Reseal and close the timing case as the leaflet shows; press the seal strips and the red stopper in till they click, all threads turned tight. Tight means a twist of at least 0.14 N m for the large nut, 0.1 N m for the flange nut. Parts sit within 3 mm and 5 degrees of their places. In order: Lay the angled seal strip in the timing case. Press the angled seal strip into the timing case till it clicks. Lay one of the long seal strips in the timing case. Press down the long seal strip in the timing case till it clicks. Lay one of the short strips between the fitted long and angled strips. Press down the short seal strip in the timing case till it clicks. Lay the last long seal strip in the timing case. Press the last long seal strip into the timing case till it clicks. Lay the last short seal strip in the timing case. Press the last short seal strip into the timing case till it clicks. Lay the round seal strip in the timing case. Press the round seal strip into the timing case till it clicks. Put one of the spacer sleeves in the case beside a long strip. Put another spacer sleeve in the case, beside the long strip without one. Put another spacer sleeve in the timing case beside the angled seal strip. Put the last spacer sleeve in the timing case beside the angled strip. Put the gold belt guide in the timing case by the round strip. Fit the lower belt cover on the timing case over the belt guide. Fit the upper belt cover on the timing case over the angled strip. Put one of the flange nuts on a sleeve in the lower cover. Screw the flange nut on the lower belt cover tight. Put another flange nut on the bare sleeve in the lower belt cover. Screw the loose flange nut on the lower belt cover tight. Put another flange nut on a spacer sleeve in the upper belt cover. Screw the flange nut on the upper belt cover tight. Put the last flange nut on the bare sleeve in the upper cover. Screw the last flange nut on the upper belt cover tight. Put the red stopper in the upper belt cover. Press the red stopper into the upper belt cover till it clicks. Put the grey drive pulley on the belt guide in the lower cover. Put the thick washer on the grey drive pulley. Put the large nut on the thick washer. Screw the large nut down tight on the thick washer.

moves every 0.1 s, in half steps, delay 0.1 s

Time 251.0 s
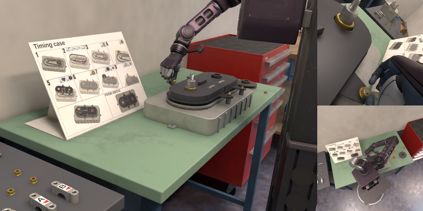C519 R522590576499600500447499415010t507523592i515554592m506536562r492534555l482533550e578505622

R494500526
R464500530t501501500e483500499
R449500517t499500500e461500496
R445498504e461498496
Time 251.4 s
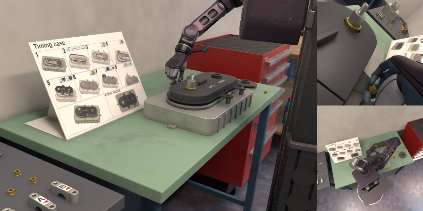C519 R525590578501600499448499415007t516526591i516554591m506536562r492534555l482533550e581505622

R470504483i499496499
R504500467i499499500
R537498465
R550498477
